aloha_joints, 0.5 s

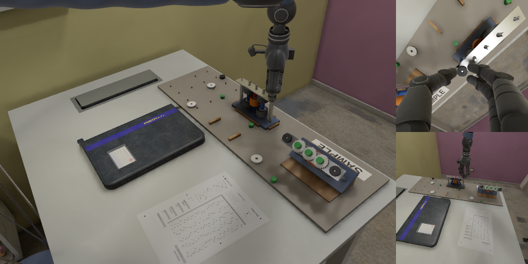R joints 85 80 -100 83 -73 0 92, 627 -808 155, 3 0 -100, 100 1 3, 21, tips 0 -22 176, 15 21 177, -15 22 178. Torso joints 791. Base. Camera -230 -836 705, 72 25 -65, 27 -96 -7
[1.478, 1.400, -1.739, 1.449, -1.277, 0.005, 1.611, 0.14, 0.000, -0.022, 0.176, 0.015, 0.021, 0.177, -0.015, 0.022, 0.178, 0.791, 0.000, 0.000, 0.000]

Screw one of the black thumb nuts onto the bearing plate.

[1.506, 1.387, -1.779, 1.414, -1.280, 0.048, 0.653, 0.15, 0.000, -0.023, 0.176, 0.015, 0.022, 0.178, -0.015, 0.021, 0.178, 0.793, 0.000, 0.000, 0.000]
